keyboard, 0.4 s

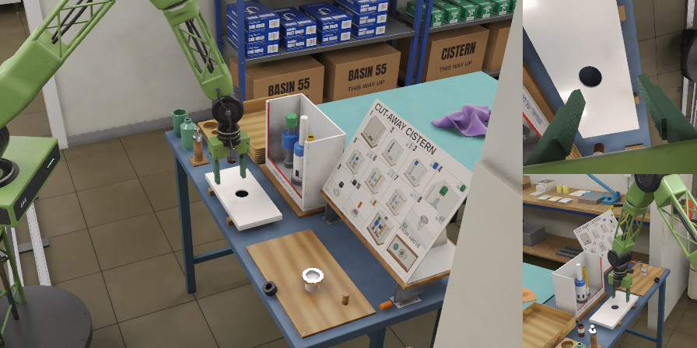R -91 1026 1511, 0 100 0, -91 0 -41, 69. Base. Camera 1908, 0 56 83, 100 0 0

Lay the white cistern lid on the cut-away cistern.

> a5 f20 s1 e1
